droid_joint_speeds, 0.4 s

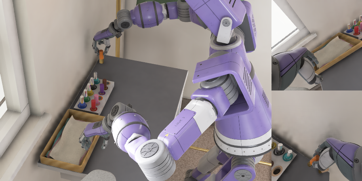R joints 85 55 -81 74 63 -43 28, 606 -355 134, 0 0 -100, 100 0 0, 13, tips 15 33 124, 24 62 125, 6 60 125, -10 43 56. L joints 75 64 -84 123 29 -63 74, 441 214 118, 1 -1 -100, -100 0 -1, 42, tips 15 -18 124, 21 -75 125, 4 -75 125, -12 -76 122. Torso joints 495. Base. Camera 66 1254 1281, 17 -76 -63, -97 -25 4

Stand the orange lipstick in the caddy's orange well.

[0.06, 0.01, 0.00, 0.46, -0.31, -0.28, 0.50, 1.00, 0.000, 0.000, 0.000, 0.000, 0.000, 0.000, 0.000, 0.000, 0.000, 0.000, 0.000, 0.000, 0.00, 0.00, 0.00, 0.00, 0.00, 0.00, 0.00, 0.56, 0.000, 0.000, 0.000, 0.000, 0.000, 0.000, 0.000, 0.000, 0.000, 0.000, 0.000, 0.000, -0.001, 0.000, 0.000, 0.000]
